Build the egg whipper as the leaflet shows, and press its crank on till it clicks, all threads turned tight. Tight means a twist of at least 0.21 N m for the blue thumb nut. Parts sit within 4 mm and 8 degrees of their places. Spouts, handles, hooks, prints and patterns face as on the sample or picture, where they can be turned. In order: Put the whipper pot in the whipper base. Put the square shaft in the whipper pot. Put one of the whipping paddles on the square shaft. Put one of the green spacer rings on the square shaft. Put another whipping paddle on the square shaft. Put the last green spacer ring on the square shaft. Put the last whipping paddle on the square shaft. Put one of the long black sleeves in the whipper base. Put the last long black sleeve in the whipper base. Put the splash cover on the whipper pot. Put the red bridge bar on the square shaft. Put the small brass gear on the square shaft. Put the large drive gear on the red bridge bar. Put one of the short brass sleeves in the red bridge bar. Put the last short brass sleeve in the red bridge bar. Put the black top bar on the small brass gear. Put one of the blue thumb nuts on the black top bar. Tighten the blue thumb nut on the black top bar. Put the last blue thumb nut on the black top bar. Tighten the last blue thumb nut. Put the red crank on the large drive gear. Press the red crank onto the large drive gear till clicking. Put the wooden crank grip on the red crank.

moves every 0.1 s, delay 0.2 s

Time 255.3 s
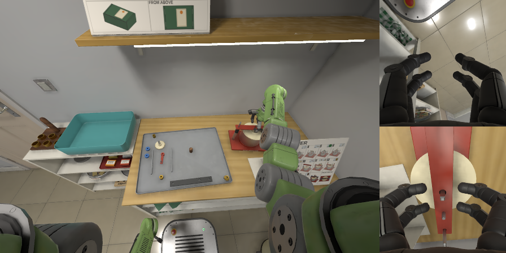C551 R604664383500600499506501600046t519469631i518531631m482531631r482469630e575597312 L433771249477597489455479413040t518528647i518472647m482472647r482528647e449647211

R499489498
R499495498
hold
hold
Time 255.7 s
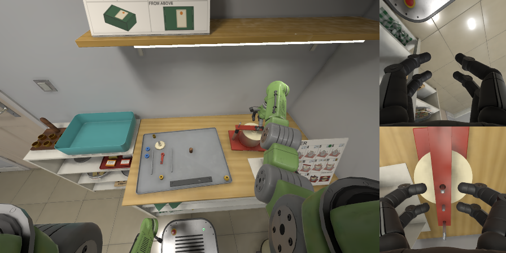C551 R604660383500600499506501600046t519469631i518531631m482531631r482469630e575596312 L433771249477597489455479413040t518528647i518472647m482472647r482528647e449647212

hold
Rt500496505i500505505m500505505r500495505
Rt500483513i500519514m500518514r500482514
Rt500467516i500533516m500533516r500467516
Rt500465510i500536510m500536510r500464510
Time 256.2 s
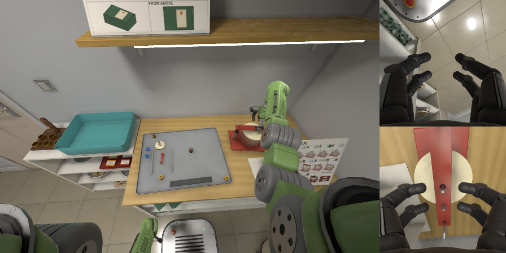C551 R604660383500600499506501600058t519463637i518537637m482537636r482463636e575596312 L433771249477597489455479413040t518528647i518472647m482472647r482528647e449647211

Rt500475503i500525503m500526503r500475503
Rt500488499r500488500
hold
hold
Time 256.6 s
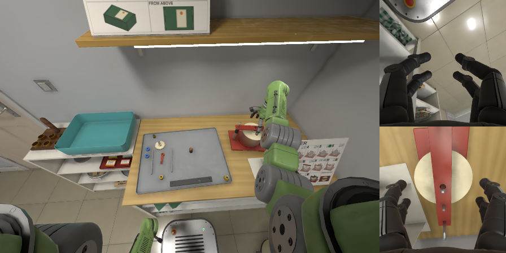C551 R604660383500600499506501600126t519427647i518574647m482574646r482426646e575596312 L433771249477597489455479413040t518528647i518472647m482472647r482528647e449647212

R498488498500500499500t500505500i500497500m500497500r500503500
R495477496501499498500t500511500i500491500m500491500r500509500
R481470490503499497500t500512500i500488500m500488500r500512500
R467470481504500495500t500510500i500489500m500489500r500511500
R455475474505500494500t500506500i500489500m500489500r500511500
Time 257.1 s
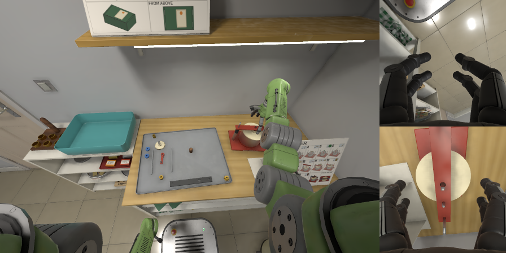C551 R603654382502600500506499600118t519434647i518568647m482568647r482432647e572596309 L433771249477597489455479413040t518528647i518472647m482472647r482528647e449647211

R451483470505500493500t500505500i500489500m500489500r500511500
R450491467504500492500t500504500i500489500m500489500r500511500
R452494465503500491500t500505500i500489500m500489500r500511500e468520461
R455498462502500490500t500507500i500489500m500489500r500511500e471519459
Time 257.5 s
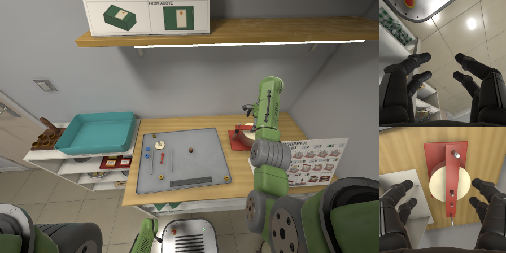C551 R586645373511599509505491599095t519443647i518554647m482555647r482446647e559604293 L433771249477597489455479413040t518528647i518472647m482472647r482528647e450647212

R458500458501500489500t500508500i500489500m500489500r500511500e474518457
R462500454501501488500t500508500i500489500m500488500r500511500e478520457 Le500501500
R466500451500501487500t500508500i500488500m500488500r500512500e482521458 Le500500501
R471501449499501486500t500509500i500488500m500488500r500512500e487516458
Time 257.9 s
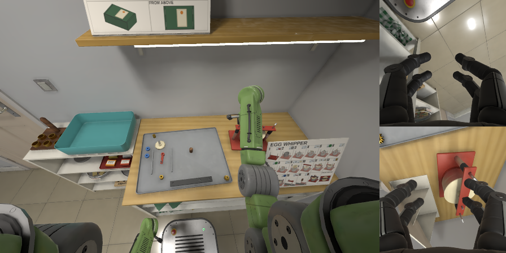C551 R568644357526596513503486599074t519451647i518541647m482542647r482458647e548613274 L434770249477597489455479413040t518528647i518472647m482472647r482528647e450647211

R475504447498501486500t500509500i500488500m500488500r500512500e493512458
R479509446497501487500t500511500i500487500m500488500r500513500e498509458
R483515447496501489500t500512500i500494500m500494500r500506500e504505459
R487525451495501490500t500512500i500494500m500494500r500506500e508503463
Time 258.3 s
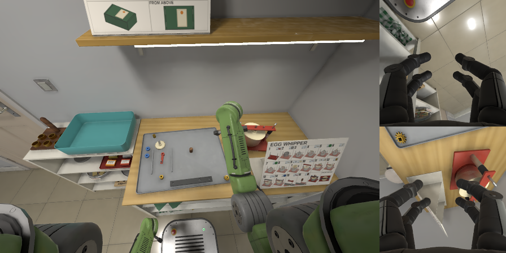C551 R557644336545589513501485599050t519462647i518528647m482528647r482472647e545619256 L434770249477597489455479413040t518528647i518472647m482472647r482528647e450647211

R489536458494501491500t500513500m500496500e509505471
R493547473494500492500t500503499i500492498m500492498r500508498e506511484 Le500500501
R497554488494500493500t500502500i500498500m500498500r500502500
R499554497494500495500t500502499i500498499m500498499r500503499
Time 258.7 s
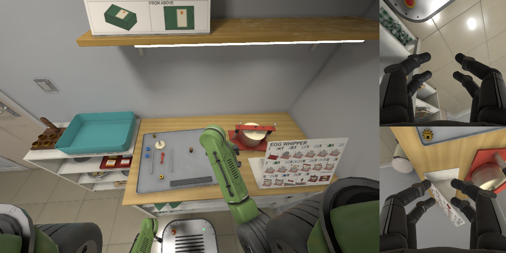C551 R552655318557582508500491600027t519477647i518520647m482521647r482479647e548622244 L434770250477597489455479413040t518528647i518472647m482472647r482528647e450647212

R500548500494500497500t500509498i500492497m500492497r500508497
R500535500496500499500t500502500i500502500m500501500r500499500
R500523499498500499500t500501501m500503501r500497501
R500511499t500498501
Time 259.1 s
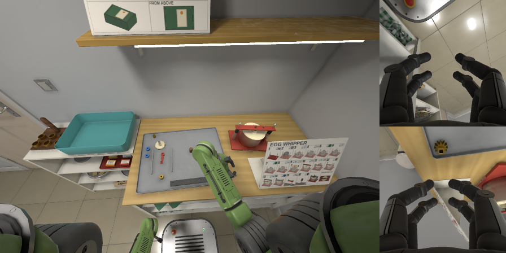C551 R552676316563578501500499600017t519482645i518514645m482515645r482486645e547628246 L434771249477597489455479413040t518528647i518472647m482472647r482528647e450647212

R500504499
hold
hold
hold
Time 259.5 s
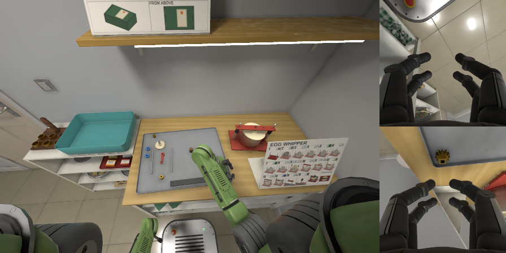C551 R552681316563577500500500600023t519481646i518519646m482519646r482481647e546629247 L434771250477597489455479413040t518528647i518472647m482472647r482528647e450647212

hold
R501500500
hold
R501500500
hold
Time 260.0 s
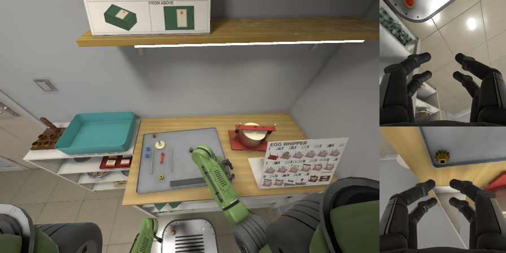C551 R552681316563577500500500600023t519480646i518519646m482519646r482481647e546629247 L434771249477597489455479413040t518528647i518472647m482472647r482528647e450647212

R500500500
hold
R503502500
R508506500
R507506499
R501501499
R500505499
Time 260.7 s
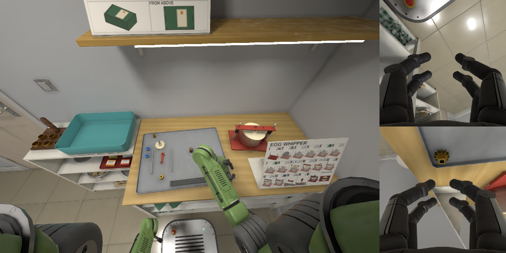C551 R554683316563578500500500600023t519480646i518519646m482519646r482481647e547630246 L434771249477597489455479413040t518528647i518472647m482472647r482528647e450647212

R507521500
R510531500
R507530500
R502522500501500501500
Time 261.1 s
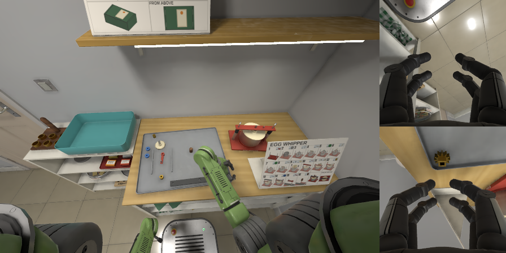C551 R556688316563577500500500600023t519480646i518519646m482519646r482481647e547633246 L434771250477597489455479413040t518528647i518472647m482472647r482528647e450647212

R500516499
R500509499
hold
R500500499500500500500
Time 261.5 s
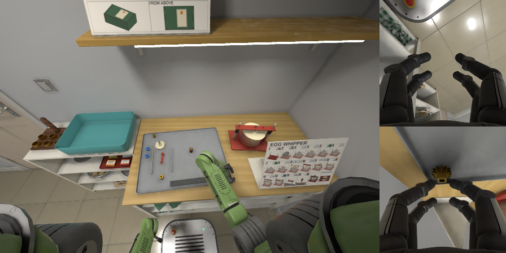C551 R557697316563578500500500600023t519480646i518519646m482519646r482481647e547635246 L434771249477597489455479413040t518528647i518472647m482472647r482528647e450647212

hold
Rt500505500i500496500m500495500r500505500
hold
Ri500496500r500505500
Rt500503500i500496500m500496500r500503500
